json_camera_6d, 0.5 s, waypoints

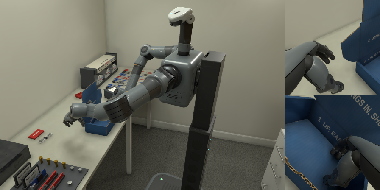R -262 167 1554, -1 90 44, -100 -2 2, 56, tips 15 12 123, 27 87 124, 6 83 124, -16 87 121. L -383 166 1282, 14 65 75, 90 23 -37, 62, tips 17 -7 123, 27 -86 124, 6 -86 125, -16 -87 121. Base. Camera 865, 2 -90 -45
{"right": {"position": [-0.262, 0.167, 1.554], "rotation": [-0.028, 0.440, -0.897, -1.000, -0.024, 0.019], "gripper": 0.056, "thumb": [0.015, 0.012, 0.123], "index": [0.027, 0.087, 0.124], "middle": [0.006, 0.083, 0.124], "ring": [-0.016, 0.087, 0.121]}, "left": {"position": [-0.383, 0.166, 1.282], "rotation": [0.416, -0.724, 0.551, 0.898, 0.232, -0.373], "gripper": 0.062, "thumb": [0.017, -0.007, 0.123], "index": [0.027, -0.086, 0.124], "middle": [0.006, -0.086, 0.125], "ring": [-0.016, -0.087, 0.121]}, "base": [0.000, 0.000, 0.000]}

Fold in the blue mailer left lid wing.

{"right": {"position": [-0.257, 0.183, 1.563], "rotation": [-0.030, 0.442, -0.897, -1.000, -0.015, 0.026], "gripper": 0.060, "thumb": [0.017, 0.009, 0.124], "index": [0.027, 0.086, 0.124], "middle": [0.006, 0.086, 0.125], "ring": [-0.016, 0.086, 0.121]}, "left": {"position": [-0.387, 0.173, 1.304], "rotation": [0.300, -0.807, 0.510, 0.943, 0.168, -0.289], "gripper": 0.062, "thumb": [0.017, -0.008, 0.123], "index": [0.027, -0.086, 0.124], "middle": [0.006, -0.086, 0.124], "ring": [-0.016, -0.086, 0.121]}, "base": [0.000, 0.000, 0.000]}
